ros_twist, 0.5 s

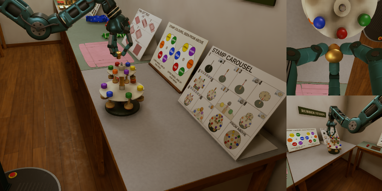R 615 103 1098, -1 1 -100, -99 11 1, 24, tips 0 -20 152, 17 10 152, -18 10 151. Base. Camera 684 -902 1451, 4 87 -49, 100 -3 2

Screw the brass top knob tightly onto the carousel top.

twist: {linear: {x: 0.027, y: -0.122, z: 0.060}, angular: {x: 0.00, y: -0.01, z: -0.05}}
gripper: {position: 0.009}
thumb: {thumb_x: 0.000, thumb_y: 0.000, thumb_z: 0.000}
index: {index_x: 0.000, index_y: 0.000, index_z: 0.000}
middle: {middle_x: 0.000, middle_y: 0.000, middle_z: 0.000}
cmd_vel: {linear: {x: 0.000, y: 0.000}, angular: {z: 0.000}}
